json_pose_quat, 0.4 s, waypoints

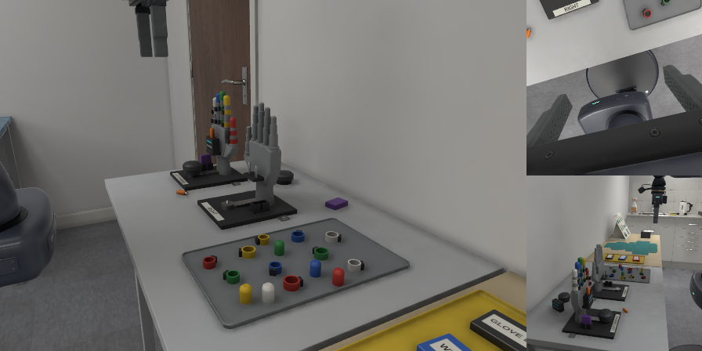R 374 -46 373, 0 0 -100, 0 -100 0, 110. Base. Camera 232 -737 362, 43 85 -30, 89 -46 0
{"arm": {"position": [0.374, -0.046, 0.373], "rotation": [0.000, 1.000, 0.000, 0.001], "gripper": 0.110}, "base": [0.000, 0.000, 0.000]}

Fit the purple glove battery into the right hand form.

{"arm": {"position": [0.376, -0.046, 0.373], "rotation": [0.000, 1.000, 0.000, 0.000]}, "base": [0.059, 0.001, 0.173]}
